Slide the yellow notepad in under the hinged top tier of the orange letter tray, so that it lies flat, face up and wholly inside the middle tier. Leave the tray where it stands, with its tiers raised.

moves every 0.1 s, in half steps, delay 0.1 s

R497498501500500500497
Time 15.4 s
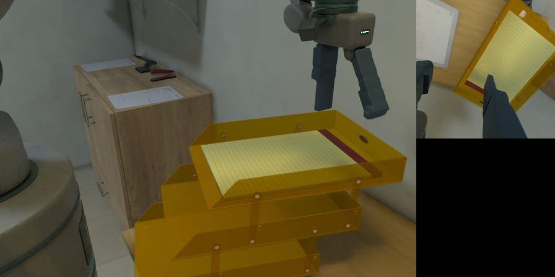C525 R546554394501600500454500589090e463445381

R492498502497496501500
R484500505495488502491
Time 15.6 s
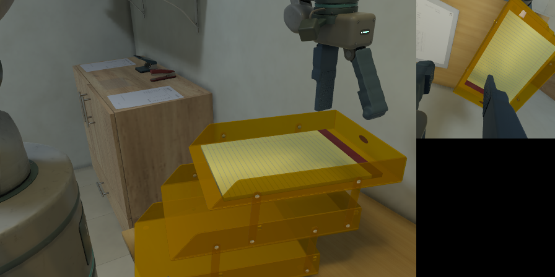C525 R546554395500600500453501588087e463445381

R472504509487472502500
R455508514480456503491
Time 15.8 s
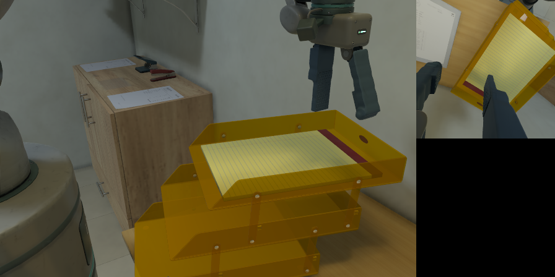C525 R543555395500600496445504584079e462445382

R446512518474446506500
R444514519471440507491
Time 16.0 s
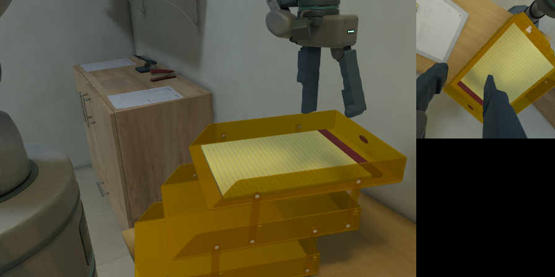C525 R539556397500599489434508574070e460444384

R446514518470436508500
R449512517469434510491
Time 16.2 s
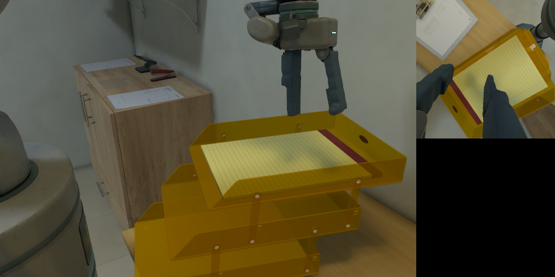C525 R534558399501598478418514556061e458443387

R452512516469436510500
R457512515471436511491
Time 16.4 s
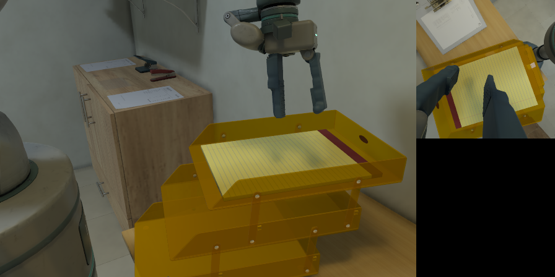C525 R529560400505594467407516533052e456443391

R460512514470436513500
R463512513470436513492
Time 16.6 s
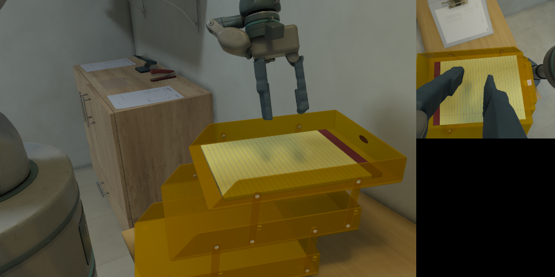C525 R524561402510591459401514508044e453442395

R465512513469438515500
R468512512469438515491
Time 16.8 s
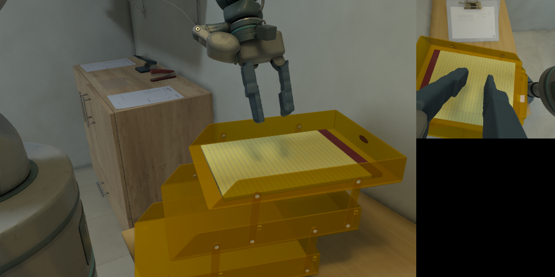C525 R520563404516586452402509483036e451442399

R473512512469438515500
R473512512469438515491
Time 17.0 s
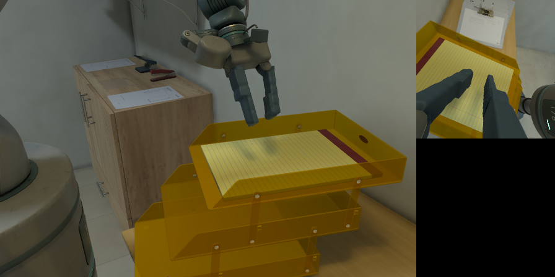C525 R517565405526580445411498455027e449443404

R475512511468438516500
R480512512468440516491
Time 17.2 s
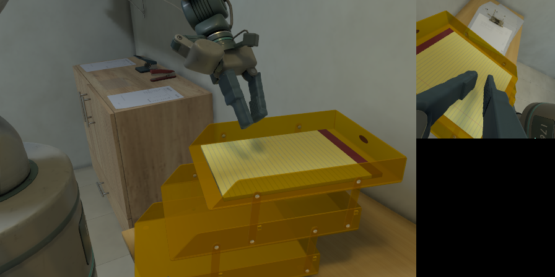C525 R515566407532576443420489441018e448443406

R482512511468440516500
R484514512467440518500
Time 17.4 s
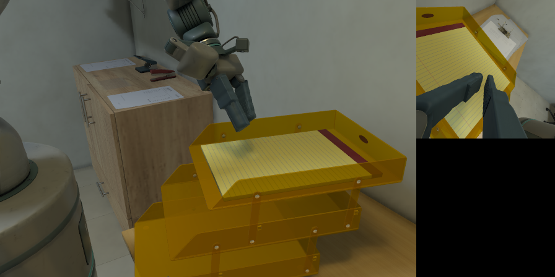C525 R513568408541571442436477426008e447444409

R485514510467440518500
R488514509465440517492
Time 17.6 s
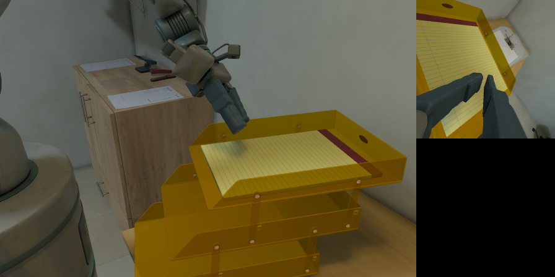C525 R511569410549566444456463418008e446444412

R491514508465440517500
R494516510465442517500
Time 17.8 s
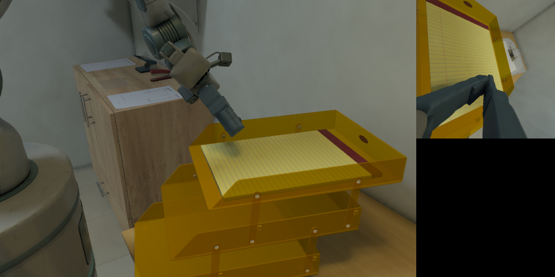C525 R510571411558562447478450416000e445445414

R497518510465442517500
R500518509464442519500
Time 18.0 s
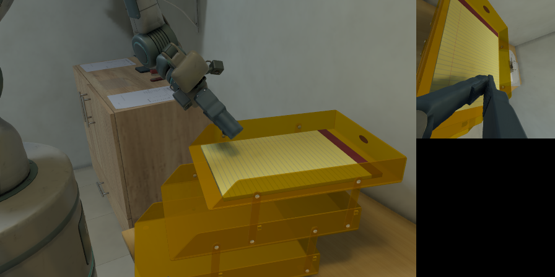C525 R510573412565559452499438421000e444446416

R503518506465444517500
R506518506468448516500
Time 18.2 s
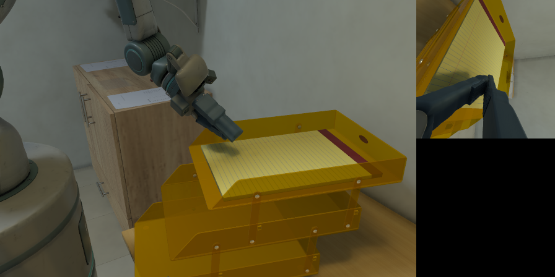C525 R510576413572558460524427436000e446448419

R505514503474458513500
R503508502483472509500
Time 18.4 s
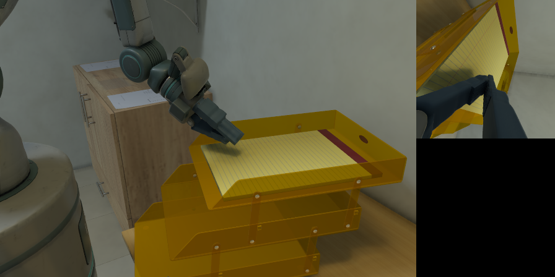C525 R511577414574557465535423447000e446449419

R502504501491484504500
hold
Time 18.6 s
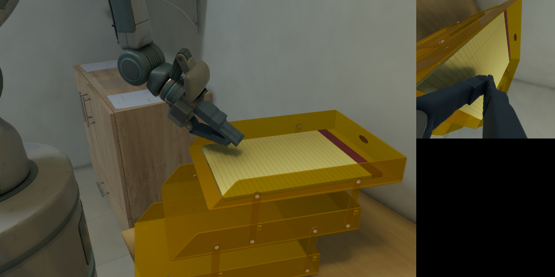C525 R511578414576557469542421455000e447449419

hold
hold
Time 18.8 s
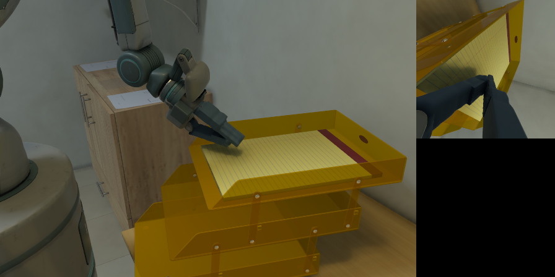C525 R511578415576557469542421456000e448449419

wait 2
R498496496
R498496495
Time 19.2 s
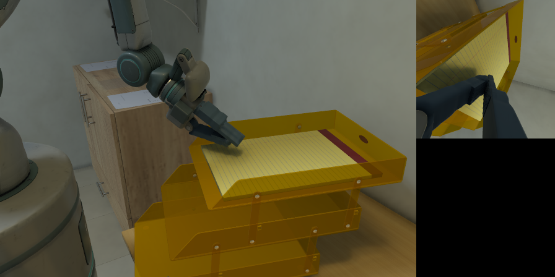C525 R511578414576557469542421455000e447449419

hold
hold
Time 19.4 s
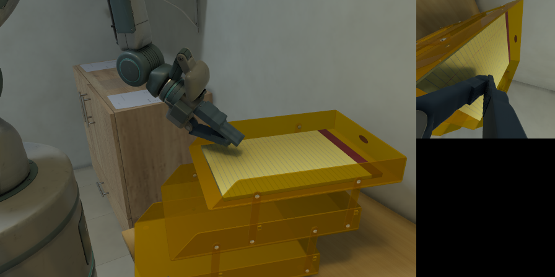C525 R511578414576557469542421455000e447449419

hold
R498498499
R500502500
R499506502
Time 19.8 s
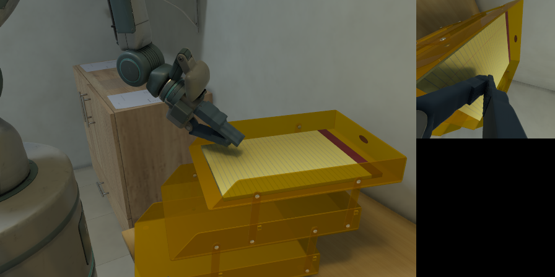C525 R511578414576557469542421455000e447449419

R499508502
R499508502
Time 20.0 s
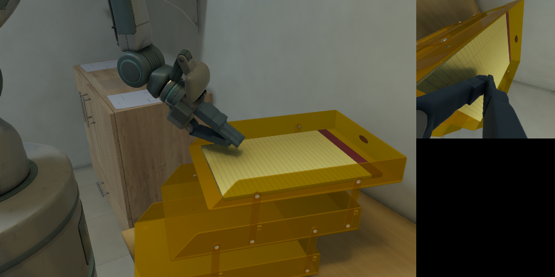C525 R511579414576557469542421455000e448450419

R502508501
R502508501
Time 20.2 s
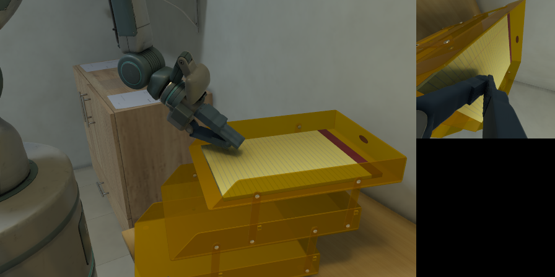C525 R511580415576557469542421455000e449451420

R499508502
R499506502
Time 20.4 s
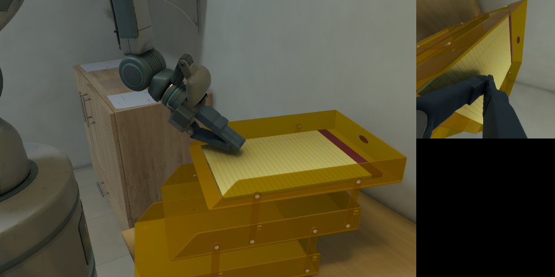C525 R512582415576557469542421455000e450452422

R500506500
R499506497
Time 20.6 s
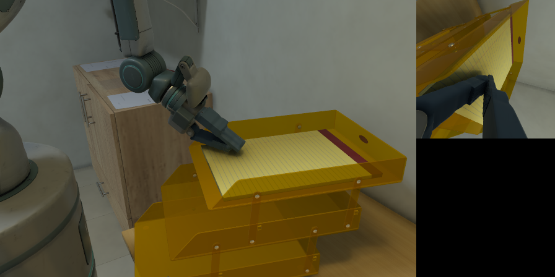C525 R512582416576557469542421455000e450453422

R499506497
R498504499
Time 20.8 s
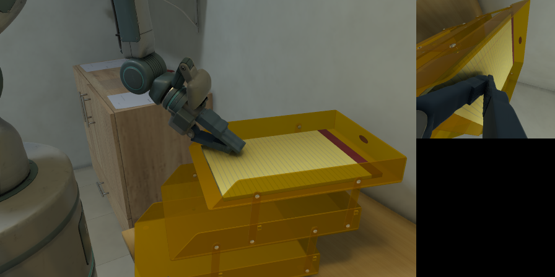C525 R512583416576557469542421455000e450453423

R498504499
R499498497
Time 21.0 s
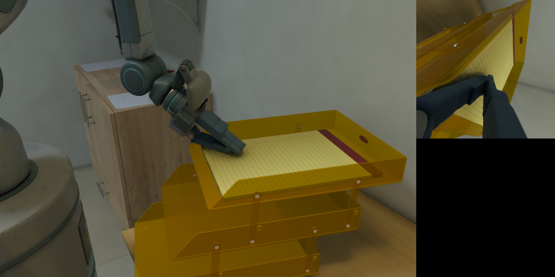C525 R512584416576557469542421455000e451454423

hold
hold
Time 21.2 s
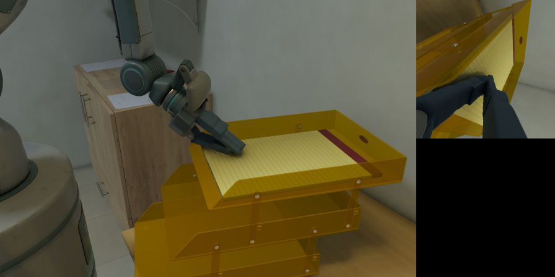C525 R512584416576557469542421455000e451454423

R498498499
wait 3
R501502498
R499504497
R494506494500508500500
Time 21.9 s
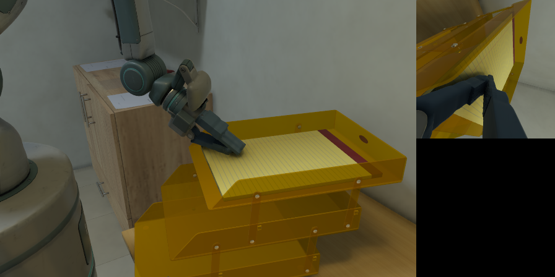C525 R512584416576557469542421456000e451454423

R484506491500518500500
R472504484502528501500
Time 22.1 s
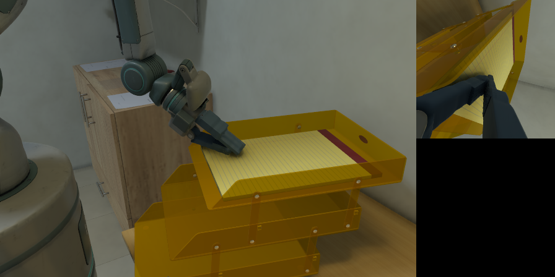C525 R511584415575557466540421454000e451454423

R466504483503536499500
R467504481501540498500
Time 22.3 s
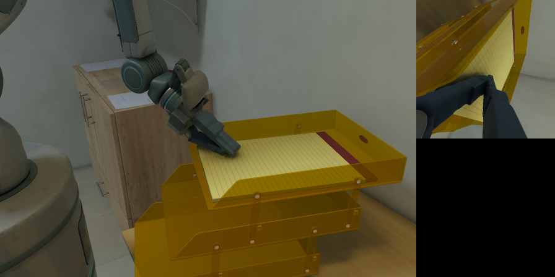C525 R508584414570558459535421449000e449454425

R466504483500540500500
R467504481500540500500
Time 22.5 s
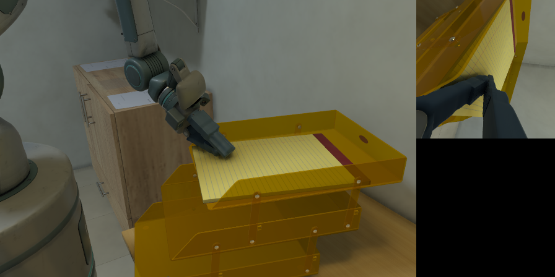C525 R504584412562557447525421444000e448456427

R469502482500540500500
R468502484500540500500
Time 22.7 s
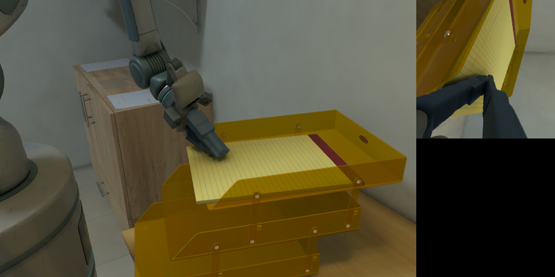C525 R501584411556557440519421442000e448456428

R468504484500540500500
R467504486500542500500
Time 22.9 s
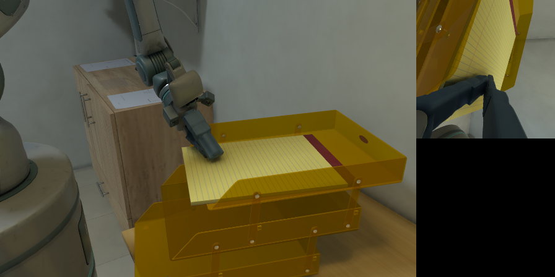C525 R498584410547558433511421440000e449457429

R467502486500542500500
R467502486500540500500
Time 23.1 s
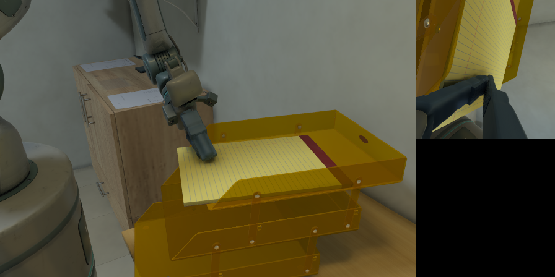C525 R495584409537558427502421439000e450458429

R469502485498538499500
R475504488498532499500
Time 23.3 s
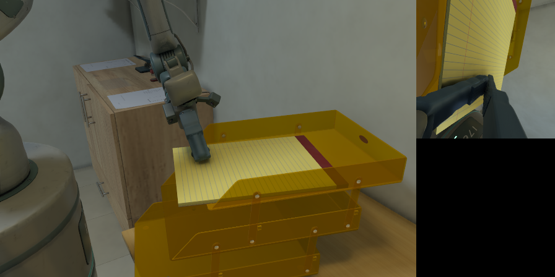C525 R492584407526558423493421439000e451459429

R483504490500522500500
R491504492
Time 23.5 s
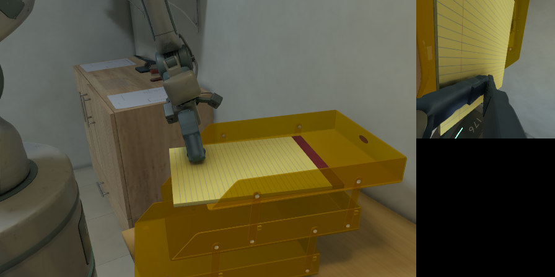C525 R489584407519557420487421440000e452460430

hold
hold
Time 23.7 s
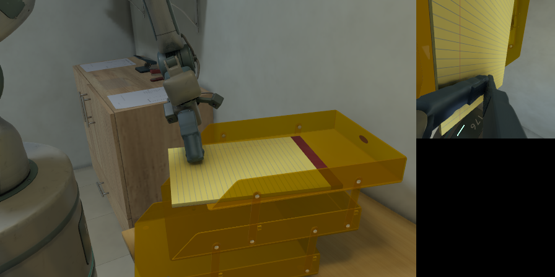C525 R489584407517558420486421440000e453460429

R491490495498498499500
R479482493497494501500
R450484490491488500500
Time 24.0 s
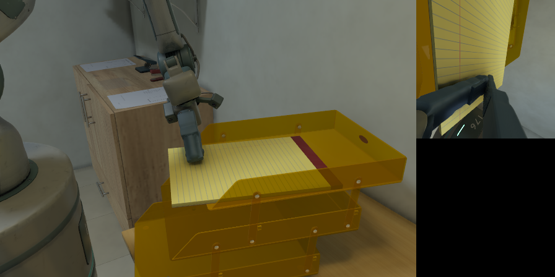C525 R489584407518557420487421440000e452460429

R425490490483480502510
R416496494474474501507
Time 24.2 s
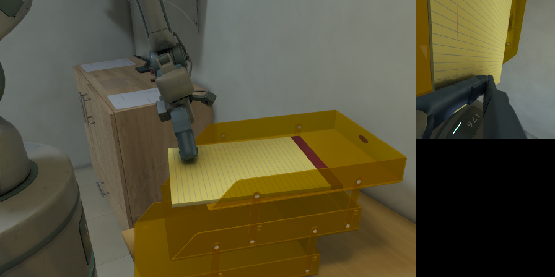C525 R484582406521555419489419442000e449458430

R424500496465472501517
R448504503454472499500
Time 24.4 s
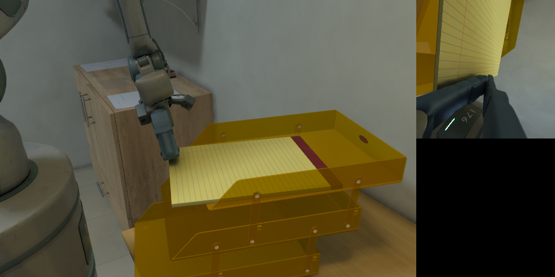C525 R475582405529548417495414448000e442460436

R471506507451474498524
R484508507455478498500
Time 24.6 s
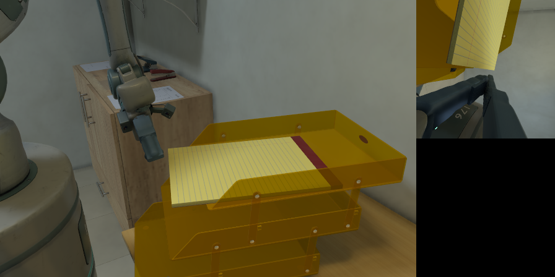C525 R469582406538534414499407463000e437467446

R490506506463482497526
R500502504470486497500
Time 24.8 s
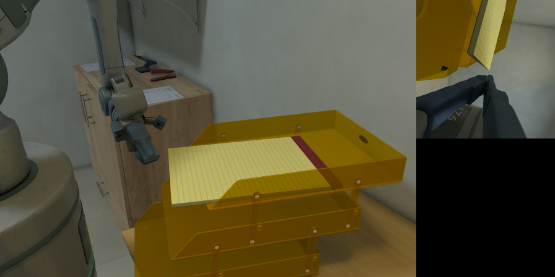C525 R467583407547516413501402483012e432481457

R513502505477488496500
R532500504483490497500
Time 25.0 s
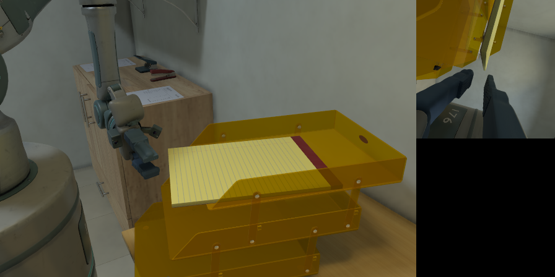C525 R467584408551508414500400491026e432485459

R547500506489494499500
R553500507496496500500
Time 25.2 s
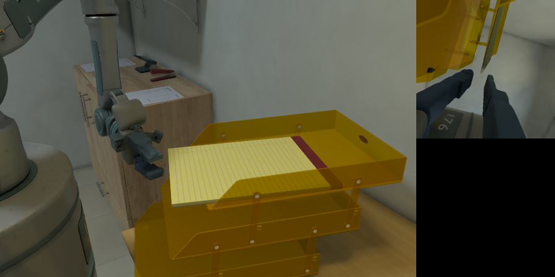C525 R470584409554501416499400498026e433489460

R551500508
R540498507
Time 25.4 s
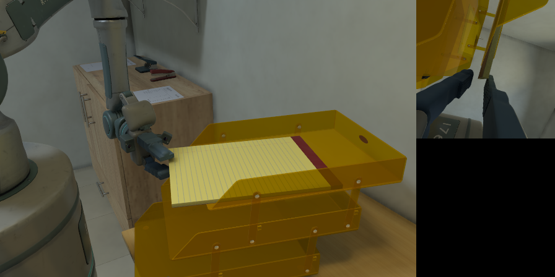C525 R476584410555499417499400500026e438491459

R532498504
R518498501
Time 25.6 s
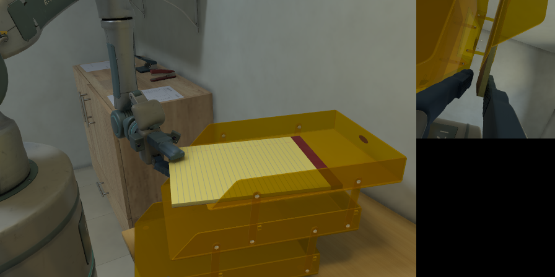C525 R480584411555499417499400500026e441491458

hold
hold
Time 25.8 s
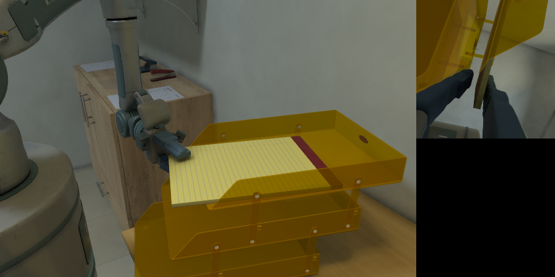C525 R483584411555500417499400500026e443491457

R498500499500500500492
R499502497500500500474
